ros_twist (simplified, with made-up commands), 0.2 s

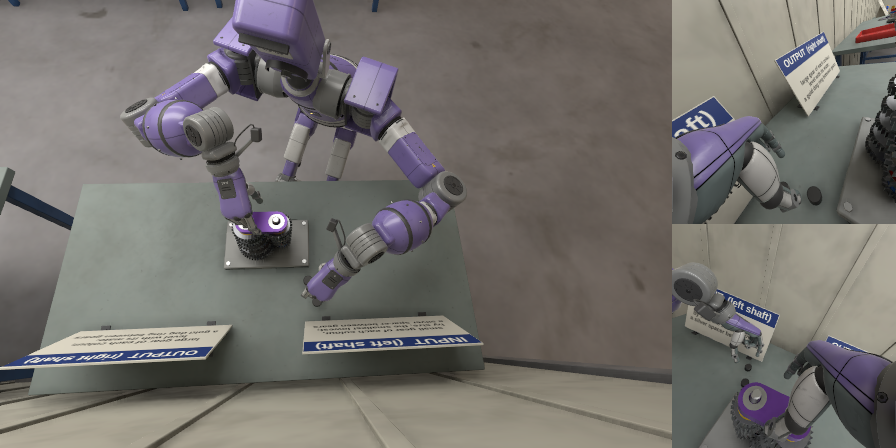R 500 55 243, -10 24 -97, 91 41 0, 43, tips 15 7 125, 15 87 126, 6 43 74, -10 40 66. L 576 228 118, -7 -25 -96, -97 23 1, 33, tips 15 -14 125, 15 -81 125, 6 -44 74, -10 -40 66. Base. Camera 711 290 944, -35 -8 -93, -36 93 6

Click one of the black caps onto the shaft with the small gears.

right_twist: {linear: {x: 0.000, y: 0.000, z: 0.000}, angular: {x: 0.00, y: 0.00, z: 0.00}}
right_gripper: {position: 0.043}
right_thumb: {thumb_x: 0.000, thumb_y: 0.000, thumb_z: 0.000}
right_index: {index_x: 0.000, index_y: 0.000, index_z: 0.000}
right_middle: {middle_x: 0.000, middle_y: 0.000, middle_z: 0.000}
right_ring: {ring_x: 0.000, ring_y: 0.000, ring_z: 0.000}
left_twist: {linear: {x: 0.097, y: 0.144, z: -0.126}, angular: {x: 0.00, y: 0.00, z: 0.00}}
left_gripper: {position: 0.029}
left_thumb: {thumb_x: 0.000, thumb_y: -0.006, thumb_z: 0.000}
left_index: {index_x: 0.000, index_y: 0.005, index_z: 0.001}
left_middle: {middle_x: 0.000, middle_y: 0.000, middle_z: 0.000}
left_ring: {ring_x: 0.000, ring_y: 0.000, ring_z: 0.000}
cmd_vel: {linear: {x: 0.000, y: 0.000}, angular: {z: 0.00}}
